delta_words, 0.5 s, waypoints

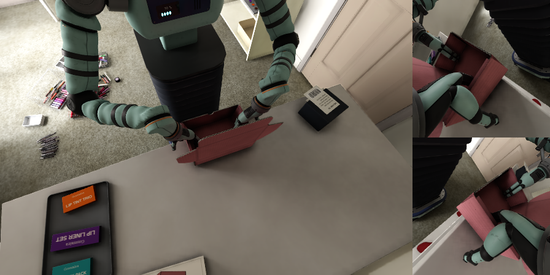R -81 646 250, -19 95 -25, 92 26 30, 69, tips 13 2 104, 18 84 104, 3 84 106. L 163 644 333, 30 95 -8, 92 -26 30, 67, tips 13 -2 104, 17 -82 104, 3 -82 105. Base. Camera 1473, 0 91 40, 100 0 0

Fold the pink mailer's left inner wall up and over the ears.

R left 13 near 7 tipnear 5 ccw 1 tipright 2 close 19t500500500i500484501m500484499 L right 17 down 2 away 3 tipnear 6 cw 1 tipright 2 close 18t500500500i500515502m501513500
